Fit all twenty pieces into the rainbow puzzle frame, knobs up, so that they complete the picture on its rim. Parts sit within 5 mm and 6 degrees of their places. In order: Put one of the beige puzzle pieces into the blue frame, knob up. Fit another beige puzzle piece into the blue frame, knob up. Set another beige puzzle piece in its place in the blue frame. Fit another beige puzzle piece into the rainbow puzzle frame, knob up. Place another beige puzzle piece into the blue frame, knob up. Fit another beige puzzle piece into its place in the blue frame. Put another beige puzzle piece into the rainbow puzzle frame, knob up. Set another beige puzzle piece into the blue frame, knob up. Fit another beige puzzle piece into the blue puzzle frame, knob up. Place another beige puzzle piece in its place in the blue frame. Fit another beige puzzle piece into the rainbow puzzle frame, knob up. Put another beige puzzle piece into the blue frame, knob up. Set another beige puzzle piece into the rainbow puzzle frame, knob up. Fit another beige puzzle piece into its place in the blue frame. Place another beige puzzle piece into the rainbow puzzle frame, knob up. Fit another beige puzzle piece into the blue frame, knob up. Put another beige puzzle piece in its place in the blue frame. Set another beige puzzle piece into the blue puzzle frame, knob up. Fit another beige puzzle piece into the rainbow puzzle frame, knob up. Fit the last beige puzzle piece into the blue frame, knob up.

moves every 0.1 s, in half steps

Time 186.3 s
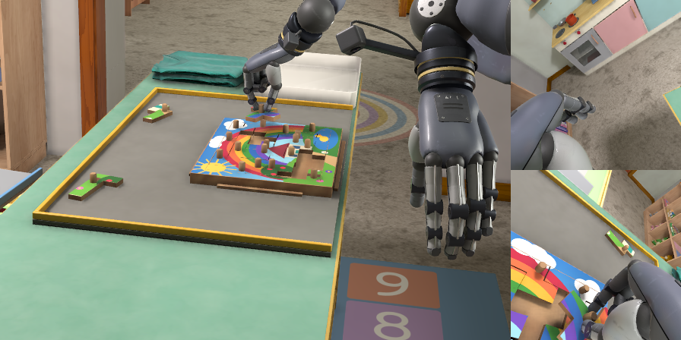C521 R509623665505600508404502529001t515535624i516559626m506544570r490541563l478539557e571528708 L551587453500600500497500600096t515512623i521394624m504394625r487393622l472396602e617531435

R496500470500462500500
R494498473500462500500
R496500472502462499500
R494504473502464499500
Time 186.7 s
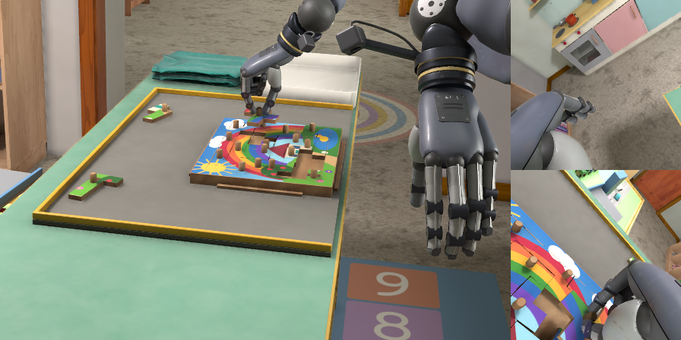C521 R508623660503599510400502504001t515535624i516559626m506544570r490541563l478539557e571528708 L551587453500600500497500600096t515512623i521394624m504394625r487393622l472396602e617531435

R495508474500468500500
R497508482500478500500
R499508490500486500500
R499506496
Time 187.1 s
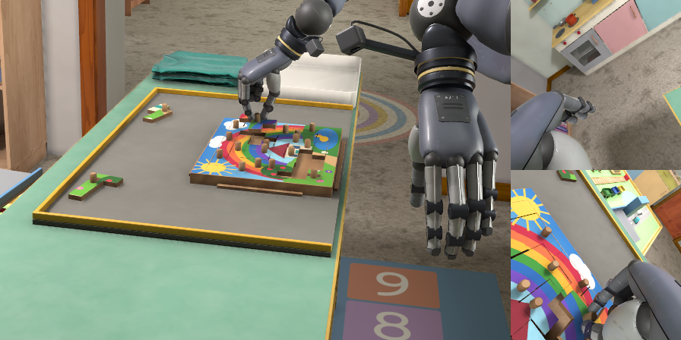C521 R507624655501599512402503483001t515535624i516559626m506544570r490541563l478539557e571530708 L551587453500600500497500600096t515512623i521394624m504394625r487393622l472396602e617531435

hold
R500500500
hold
R500500500498500501500
R501502502494502502500
